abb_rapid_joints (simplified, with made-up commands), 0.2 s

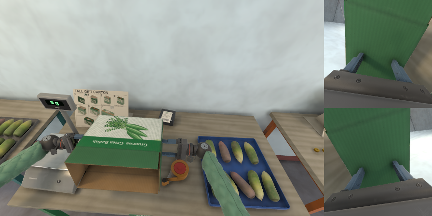R joints 36 45 -39 79 143 -71 11, 827 -287 222, 3 100 -3, 22 2 98, 81. L joints 39 40 -48 85 143 -56 12, 824 125 224, 5 -100 0, -22 -1 -98, 81. Torso joints 764. Base. Camera 389 -284 915, 74 3 -68, 6 -100 2
T_ROB_R: MoveAbsJ [35.8,45.3,-38.8,78.6,143.2,-71.2,11.5], v10, fine, tool0;
T_ROB_R: g_MoveTo 81.0;
T_ROB_L: MoveAbsJ [38.9,39.6,-47.8,85.2,143.2,-56.1,12.2], v10, fine, tool0;
T_ROB_L: g_MoveTo 80.7;
Set_torso [764.0];
Set_base [0.0,0.0,0.0];

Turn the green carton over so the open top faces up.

T_ROB_R: MoveAbsJ [36.7,46.9,-42.6,79.7,145.2,-66.8,27.5], v80, fine, tool0;
T_ROB_R: g_MoveTo 80.4;
T_ROB_L: MoveAbsJ [40.4,41.3,-51.8,86.7,143.0,-50.9,30.1], v80, fine, tool0;
T_ROB_L: g_MoveTo 80.3;
Set_torso [765.4];
